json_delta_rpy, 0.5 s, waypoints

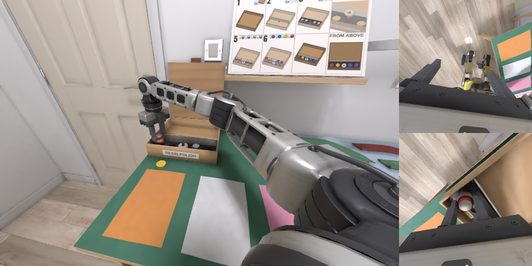R 588 -257 72, 0 0 -100, 22 -98 0, 35. L 329 234 379, 0 0 -100, 0 -100 0, 110. Base. Head -42 30. Camera 107 -61 370, 64 -58 -50, -67 -74 0

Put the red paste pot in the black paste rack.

{"right": {"position": {"x": 0.0, "y": 0.3, "z": -13.0}, "rotation": {"roll": 0.0, "pitch": -0.1, "yaw": 0.0}, "grip": 0.26}, "base": {"forward": -0.1, "left": 0.0, "turn_left": 0.0}}
